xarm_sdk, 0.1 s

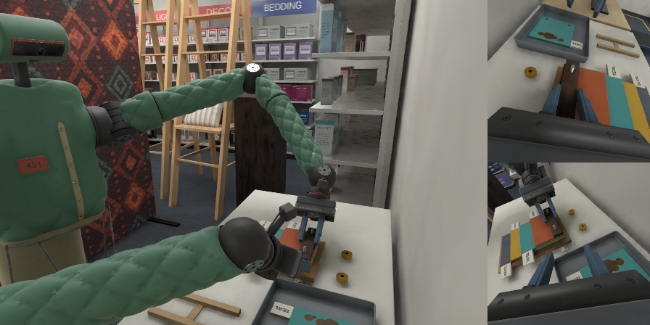R 830 211 129, -3 81 -59, 100 3 -1, 57. L 768 405 66, 23 -77 -60, -96 -29 0, 31. Camera 1125 -296 530, -61 73 -30, 77 64 -1
right.set_servo_cartesian([829.7, 211.1, 128.9, -179.5, -54.0, 91.3])
right.set_gripper_position(441)
left.set_servo_cartesian([768.4, 404.8, 66.4, 179.8, -53.2, -73.0])
left.set_gripper_position(236)

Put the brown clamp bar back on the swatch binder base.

right.set_servo_cartesian([829.6, 211.1, 129.0, -179.5, -54.0, 91.3])
left.set_servo_cartesian([768.0, 404.7, 66.2, 179.7, -53.2, -73.4])
left.set_gripper_position(391)
